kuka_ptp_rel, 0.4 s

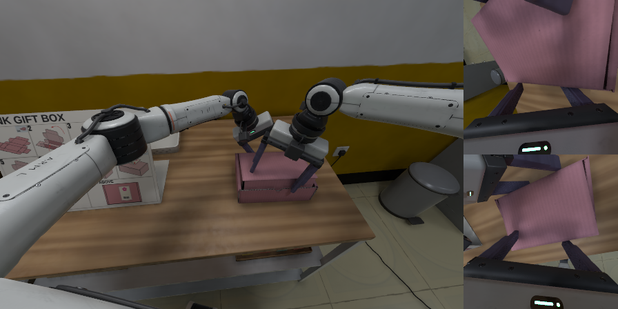R joints 98 24 -104 89 106 -69 73, 479 -41 848, -5 22 -98, -22 -96 -20, 118. L joints 77 9 -86 48 -79 58 45, 630 -33 793, 13 -51 -85, -19 83 -53, 96. Torso joints 295. Base. Head 12 46. Camera 149 16 1265, 68 14 -72, 20 -98 0

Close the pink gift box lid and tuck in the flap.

R: PTP_REL {A1 2.09, A2 -3.18, A3 -3.47, A4 2.64, A5 -3.90, A6 -2.21, A7 10.11}
R: GRIP(107.5)
L: PTP_REL {A1 8.49, A2 13.16, A3 -2.72, A4 21.47, A5 -8.19, A6 -2.60, A7 18.34}
L: GRIP(91.0)
